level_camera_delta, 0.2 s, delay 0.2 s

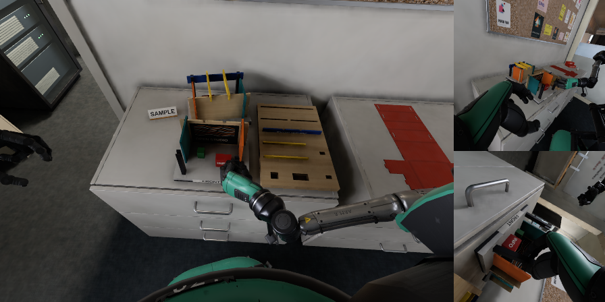R 42 495 297, 7 26 96, -99 10 5, 7, tips 15 36 125, 24 58 125, 5 58 126, -10 43 56, -22 42 51. L -395 369 210, 73 64 -25, -45 17 -88, 45, tips 15 -17 125, 24 -77 125, 6 -77 126, -10 -41 66, -21 -39 60. Base. Head -14 50. Camera 1318, 2 82 57, 100 -2 0

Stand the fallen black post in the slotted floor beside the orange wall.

R509503506494500509493t503518494i499492497m500491496r500500500l501500501 L500500500500500500501t500500500i500500500r500500500l500500500 B500500500 E500500
